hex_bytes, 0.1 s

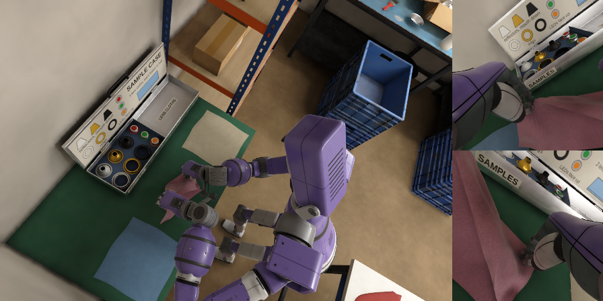R 117 1159 356, 0 100 0, -83 0 56, 0, tips 12 46 123, 20 50 125, 4 53 124, -13 47 122. L 40 1039 215, -13 99 7, 87 15 -47, 0, tips 17 -49 120, 22 -62 125, 4 -54 124, -12 -56 122. Base. Camera 1175, 23 89 39, 97 -25 0

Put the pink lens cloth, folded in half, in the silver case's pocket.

800801808800800800FFF7FC8267F3800800800800800800800800800800800800800800800FFF800800800800800800800800800800800800800800800
